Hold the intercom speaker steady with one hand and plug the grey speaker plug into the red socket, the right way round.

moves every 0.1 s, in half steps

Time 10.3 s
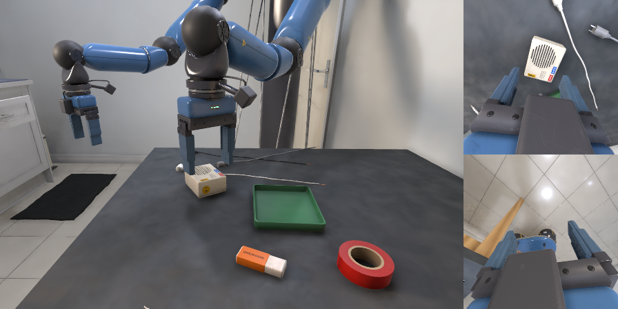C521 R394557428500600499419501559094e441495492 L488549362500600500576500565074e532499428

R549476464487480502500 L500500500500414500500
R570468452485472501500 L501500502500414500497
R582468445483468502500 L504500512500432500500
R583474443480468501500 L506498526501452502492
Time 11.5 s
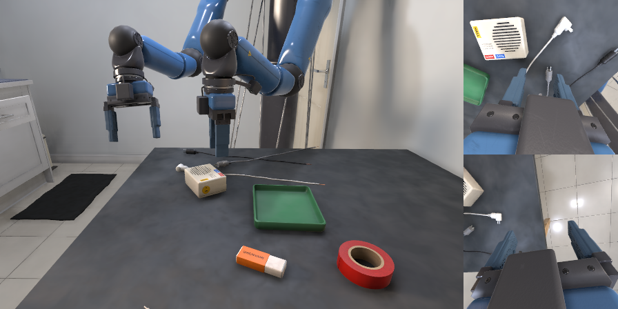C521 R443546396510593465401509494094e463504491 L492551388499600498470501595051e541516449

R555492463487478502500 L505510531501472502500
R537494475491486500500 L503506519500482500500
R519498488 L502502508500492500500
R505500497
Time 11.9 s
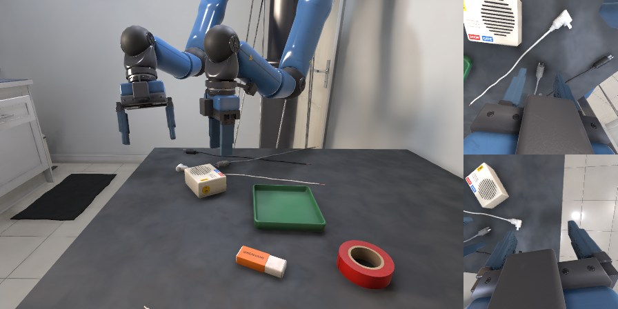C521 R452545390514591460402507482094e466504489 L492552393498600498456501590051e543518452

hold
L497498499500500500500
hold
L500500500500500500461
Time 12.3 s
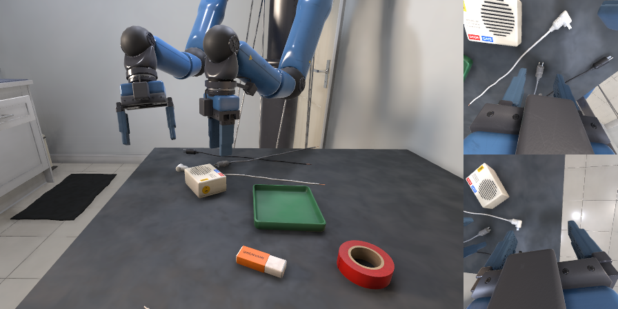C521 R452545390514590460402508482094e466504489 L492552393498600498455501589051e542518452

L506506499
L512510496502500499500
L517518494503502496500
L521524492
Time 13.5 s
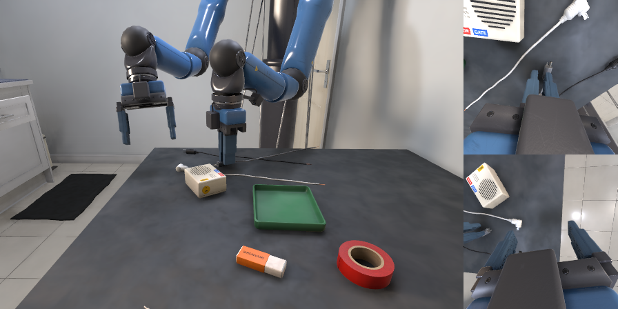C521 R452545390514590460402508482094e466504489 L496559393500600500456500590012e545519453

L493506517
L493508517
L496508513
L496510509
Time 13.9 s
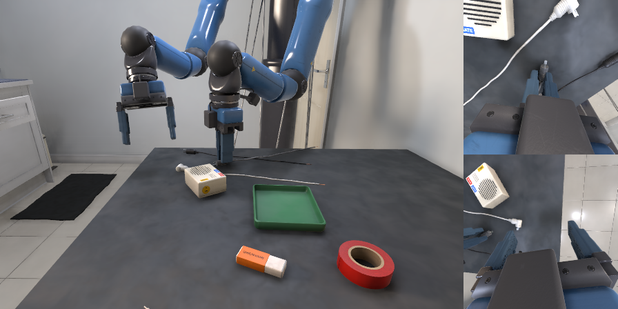C521 R452545390514590460402508482094e466504489 L495559396500600500456500590013e545520455

L498512505
L500516500
L501518497
L500514500500500500493
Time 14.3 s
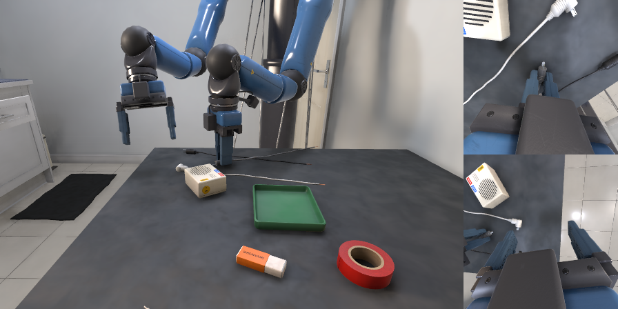C521 R452545390514590460402508482094e466504489 L494561396500600500456500590014e545520455

L500508500500500500493
L500504500500500500487
hold
hold
hold
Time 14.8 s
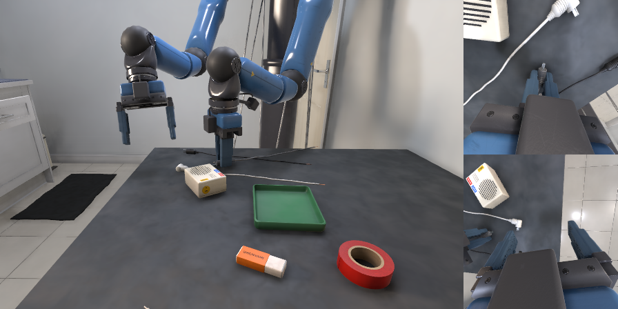C521 R452545390514590460402508482094e466504489 L494562396500600500456500590013e545520456

hold
hold
hold
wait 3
R506500495497496499500 L502490499
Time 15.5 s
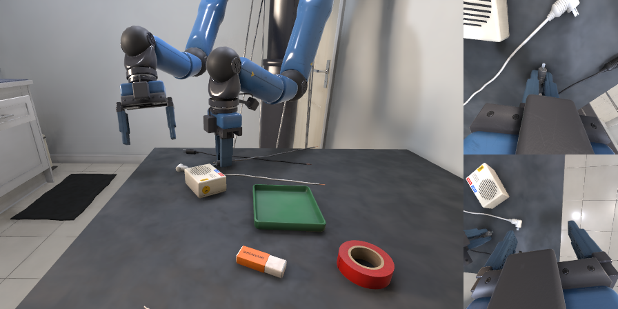C521 R452545390514590460402508482094e466504489 L494562396500600500456500590012e545520456

R514500488496494500496 L504476498498500501500
R527498482494490501500 L505458493493498504500
R539496476492484502493 L513450487492496506500
R549496469489480501500 L534460470492496506500
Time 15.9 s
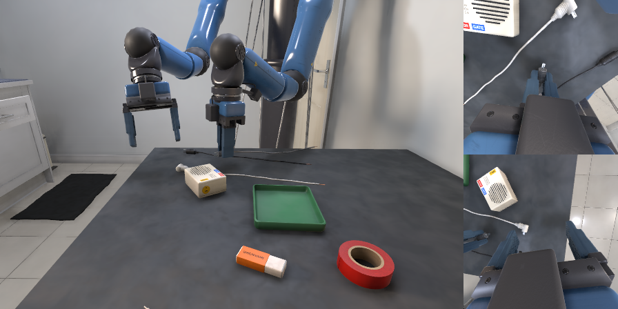C521 R457545386517589457404506474087e467503488 L496554395497600496455502589012e546521456

R554498464489480501497 L552476452495496503500
R555498463489480501500 L564490441498494501500
R555498463487478500497 L566498435501494497500
R551500468487480500500 L555504441504494496500
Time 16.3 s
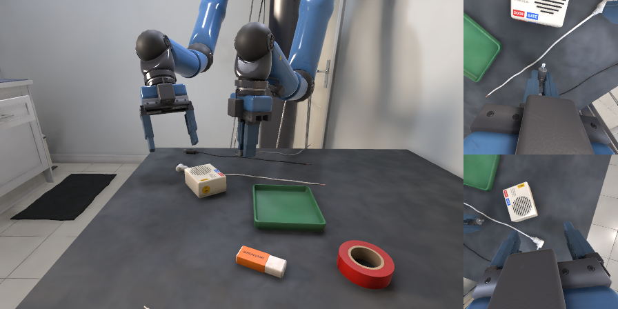C521 R470545378524585453409503458081e471500484 L509552383496600494451503587012e550520451

R542498472489484501500 L541508453504496496500
R530496480494488501500 L520512472
R519496488496492500500 L501514488500498500500
R507498496
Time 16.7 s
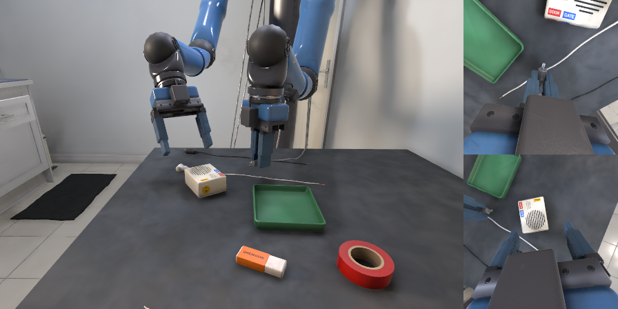C521 R477545373529582451414500449081e473498481 L514554376498600497449502586012e550518446

L498502501
hold
hold
R504506500500500500497
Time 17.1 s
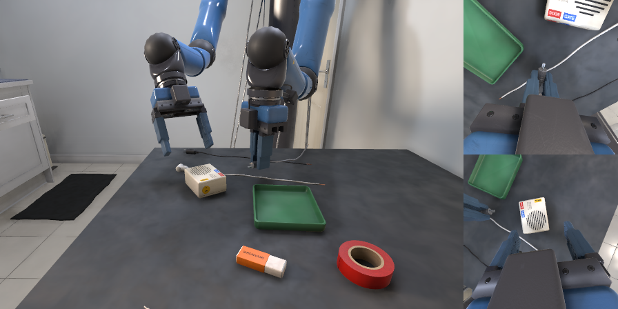C521 R477545373529582450414500449081e473498481 L514554376498600497449502586012e550518446

R512514501500500500493
R516526501 L497500499
R521536501
R517536498500502500500
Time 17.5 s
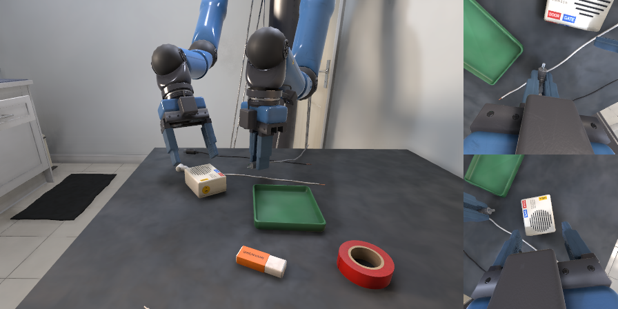C521 R481551373529582451414500449074e474498482 L514555375498600497449502586012e550518446

R509532496
R504530496 L499500498
R503528496 L497500499502502499500
R503520496
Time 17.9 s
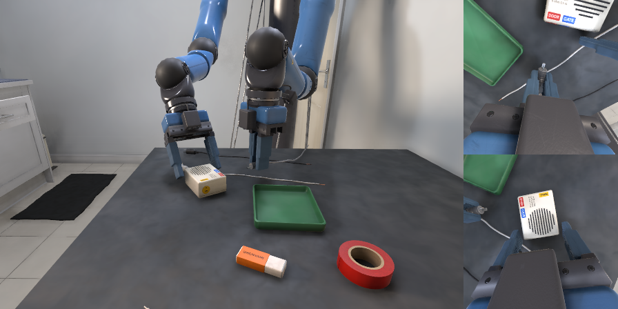C521 R482558372529582450413500450074e475496480 L513555375498600497450501587012e550518445

R501512497
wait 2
R501500502500500500460
R501500502500500500460
R500500500500500500460
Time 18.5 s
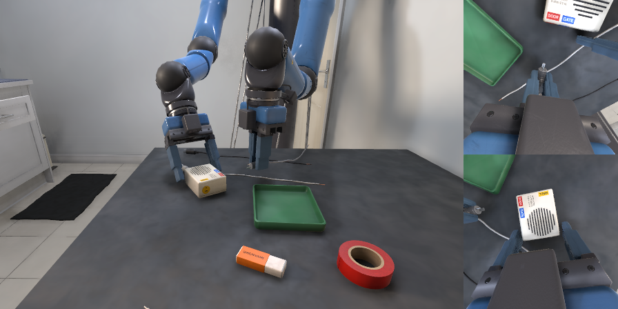C521 R482559372529582450413500450074e475496479 L513555375498600498450501587012e550517445

hold
hold
R501498502500500500460
R501498502500500500490
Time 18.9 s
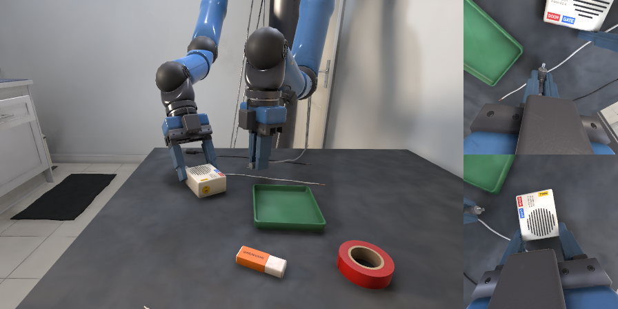C521 R482559372529582450413500450060e475496479 L513555375498600498450501587012e550517445

R500498500500500500490
R500498500500500500490
hold
hold
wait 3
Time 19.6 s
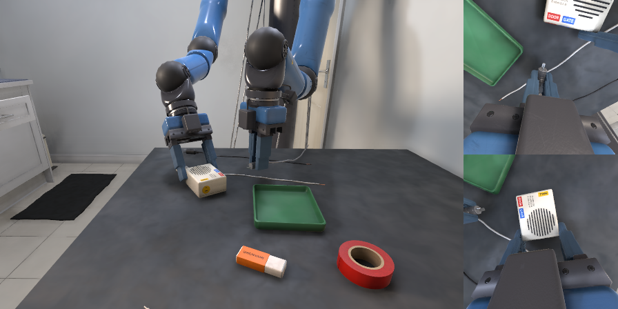C521 R482559372529582450413500450060e475496479 L513555375498600498450501587012e550517445

L494502496
L482508491503500501500
L469514482504500500500
L460518478504500500500
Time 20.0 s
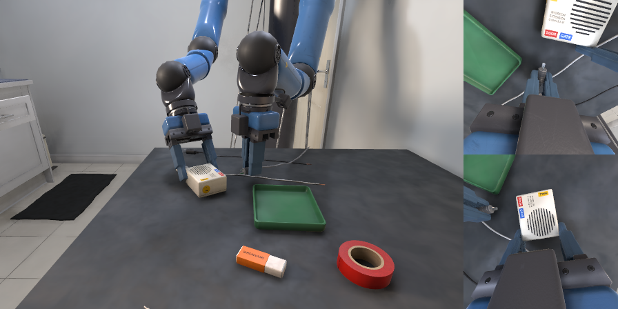C521 R482559372528582450413500450060e475496479 L509557372498600500450499587012e547515442

R500500500 L463514480504500498500
L472510485
L481506489
L489504496
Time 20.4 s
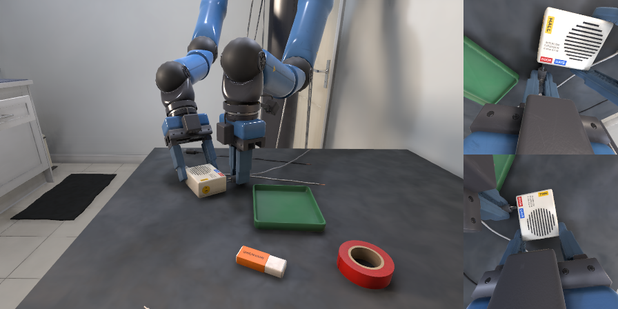C521 R482559372529582450413500450060e475496479 L503560369499600501450498586012e543511437

L496500497
hold
hold
hold
L498500501501500502500
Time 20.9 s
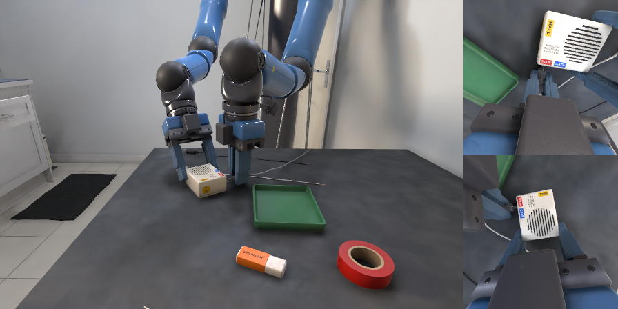C521 R482559372529582450413500450060e475496479 L503560369499600501450498586012e543511437

L497500499504500503500
hold
L496498497
R502498499500498500500 L494498496
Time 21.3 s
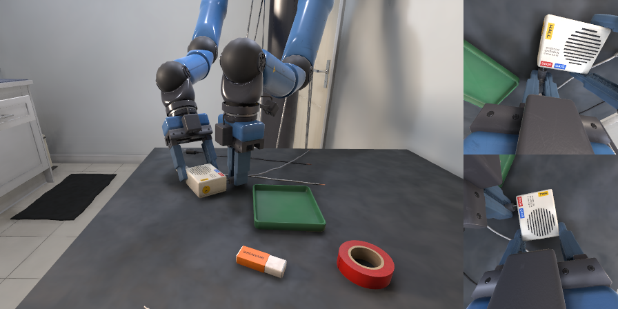C521 R482559372529582450413500450060e475496479 L502560368498600503450496586012e542510436

R503498501 L492498497
R504498503499496498500 L492500497498500501500
L491500496
R506498504501494497500 L490498494499500503500
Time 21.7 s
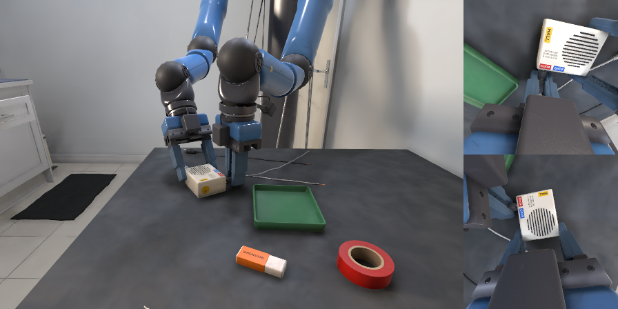C521 R482559372528582450413500450060e475495479 L501560368498600503450497586012e542509435

R509498504501492497500 L487498493
R512500505 L487500493
R513500509502490495500 L487500493497500504500
hold
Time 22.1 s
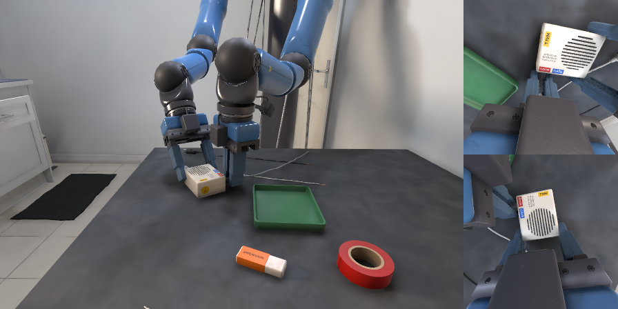C521 R482559372529582451414500449060e474494478 L500560367497600503450496587013e541508435

hold
R513500507
R513500507501492497500
R509500504501496497500 L496498497498500501500
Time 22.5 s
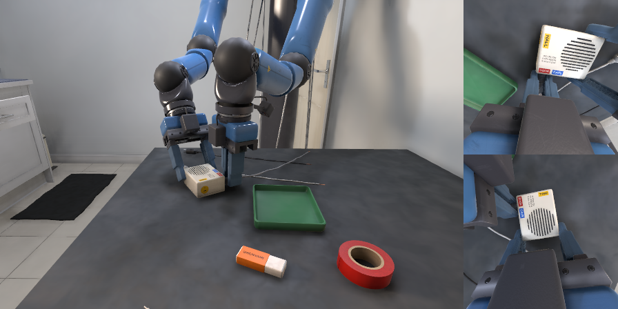C521 R481559372529582451414500449060e474495479 L499560367498600503450497587012e540508434

R508498503499498498500 L500498500
R505498502500500500500 L503500501500500500500
R501498502500502500500 L501500502
R498498501
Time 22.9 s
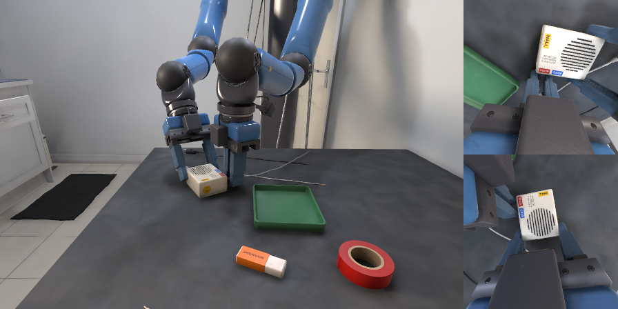C521 R482559372529582450413500450060e475495479 L500560367498600503450497586012e541509435

hold
hold
hold
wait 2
L503498501
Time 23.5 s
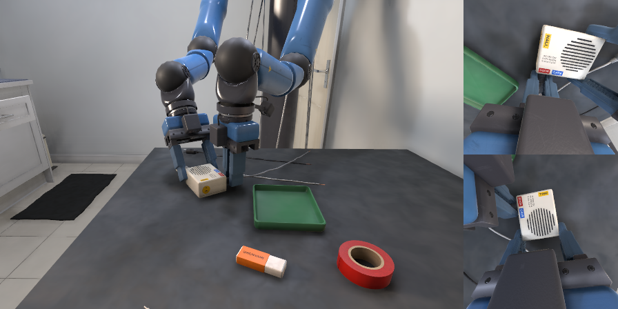C521 R482559372529582451413500450060e475495479 L500560367498600502450497586012e541509435

L504498503
R500498500
L501500502
hold
R499498498 L501500502
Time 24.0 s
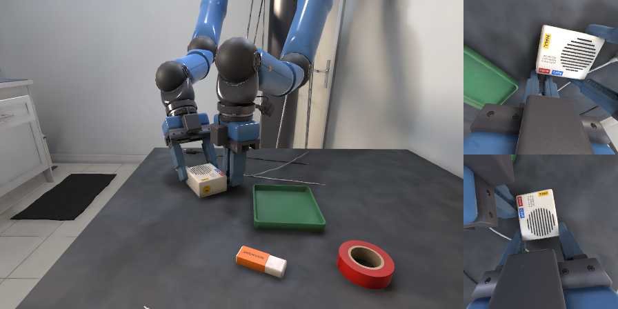C521 R482559372529582451414500450060e475495479 L500560367498600502450497586012e541509435

hold
R500498500 L500500500
R500498500500502500514 L498500501500500500511
hold
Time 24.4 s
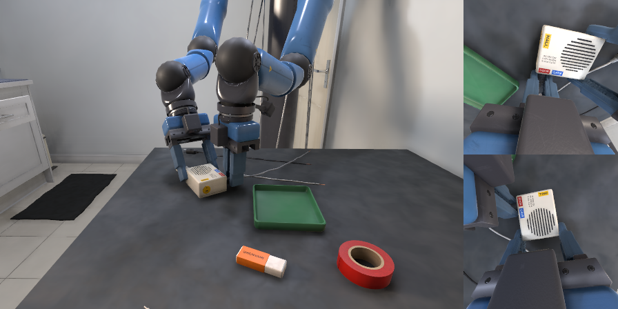C521 R482559372529582451413500450060e475495479 L500560367498600502450497586012e541509435

hold
hold
hold
hold
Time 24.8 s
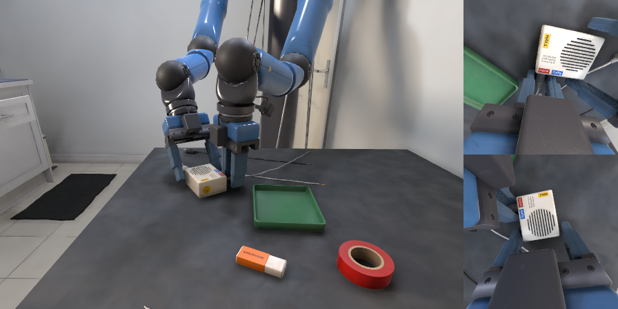C521 R482559372529582451413500450074e475495479 L500560367498600502450497586023e541509435

R499498503 L503496501
R496492506 L509488504
R495482512 L518472509498500501506
R493470517 L525456514493500504500
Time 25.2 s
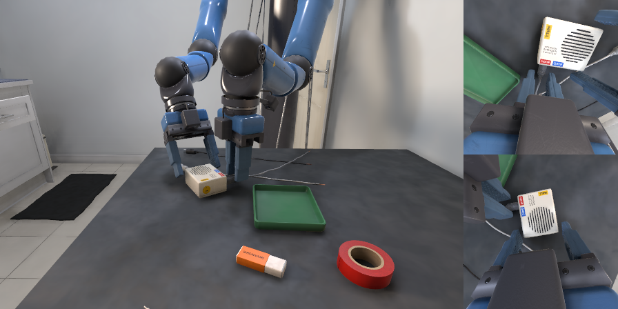C521 R481556374529582451413500450074e475497481 L502555368497600501450498586023e542510436

R491460522500500500507 L531442518484500508521
R493446526 L538430521478500513500
R496438529500500500517 L535434521476498514524
R501432529 L527454513480498510500
